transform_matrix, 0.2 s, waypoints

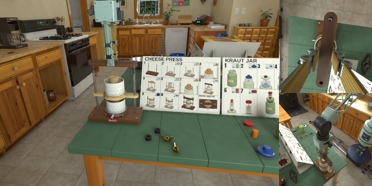R 925 -24 296, 0 0 -100, 100 0 0, 36. Base. Camera 132 -280 491, 90 15 -40, 15 -99 -2
matrix: 0.003 1.000 -0.004 0.925 1.000 -0.003 0.004 -0.024 0.004 -0.004 -1.000 0.296; gripper: 0.036
base: 0.000 0.000 0.000

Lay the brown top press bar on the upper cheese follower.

matrix: -0.007 1.000 -0.003 0.925 1.000 0.007 0.003 -0.024 0.003 -0.003 -1.000 0.274; gripper: 0.000
